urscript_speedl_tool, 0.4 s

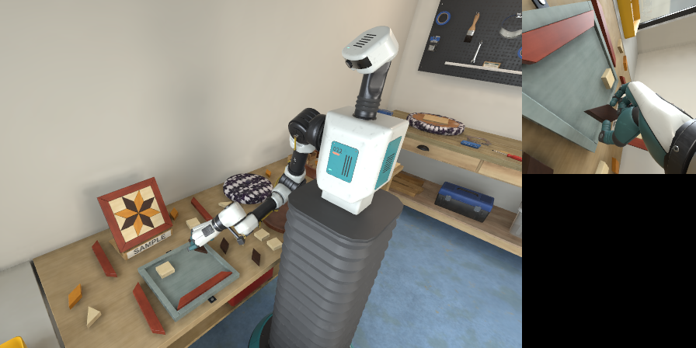R -201 814 845, -39 83 40, -71 0 -70, 19, tips 16 23 107, 17 70 108, 7 45 66, -10 42 58, -22 41 53. Base. Camera 884, 3 48 88, 100 -7 0

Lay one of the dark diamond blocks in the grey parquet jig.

speedl(in_tool([0.001, 0.001, -0.001, 0.00, 0.00, 0.00]), a=5)
rq_move(214)
set_thumb([0.000, 0.000, 0.000])
set_index([0.000, 0.000, 0.000])
set_middle([0.000, 0.000, 0.000])
set_ring([0.000, 0.000, 0.000])
set_little([0.000, 0.000, 0.000])
set_base([0.163, 0.002, -0.004])
